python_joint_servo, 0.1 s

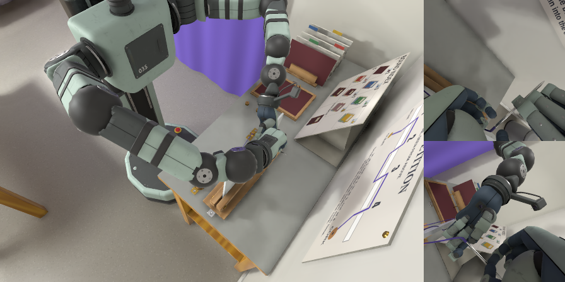R joints 118 13 30 64 -36 -42 -74, 607 6 1059, 26 37 -89, -16 93 34, 0, tips 14 32 90, 16 42 92, 6 38 53, -9 36 47. L joints 95 39 89 100 39 -1 61, 570 -5 1041, 19 -98 -8, -42 -16 89, 11, tips 14 -23 91, 14 -56 92, 6 -37 62, -9 -34 55. Torso joints 719. Base. Camera 678 -334 1620, -33 38 -86, 75 66 0
right.servo_j([2.068, 0.233, 0.524, 1.122, -0.631, -0.728, -1.287])
right.gripper.move(0.000)
right.move_thumb(0.014, 0.032, 0.090)
right.move_index(0.016, 0.042, 0.092)
right.move_middle(0.006, 0.038, 0.053)
right.move_ring(-0.009, 0.036, 0.047)
left.servo_j([1.666, 0.685, 1.554, 1.750, 0.678, -0.024, 1.063])
left.gripper.move(0.011)
left.move_thumb(0.014, -0.023, 0.091)
left.move_index(0.014, -0.056, 0.092)
left.move_middle(0.006, -0.037, 0.062)
left.move_ring(-0.009, -0.034, 0.055)
torso.move(0.719)
base.move(0.000, 0.000, 0.000)

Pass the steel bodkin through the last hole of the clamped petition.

right.move_thumb(0.016, 0.044, 0.083)
right.move_index(0.019, 0.031, 0.083)
